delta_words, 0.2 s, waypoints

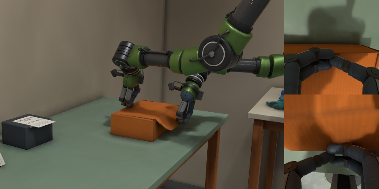R 145 409 1357, -25 97 -4, 38 14 91, 0, tips 0 -3 128, 12 2 128, -12 3 130. L -36 372 1460, -8 96 26, 44 -20 87, 0, tips 0 6 129, 12 -5 131, -12 -6 131. Base. Camera 455, 1 22 98, 100 -3 0

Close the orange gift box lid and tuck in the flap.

R left 1 down 12 away 2 tipaway 1 tipleft 1t500506496i500496498m500496497 L left 27 down 13 away 18 tipaway 1 tipleft 2t500491494i500507496m500506496 B500500500
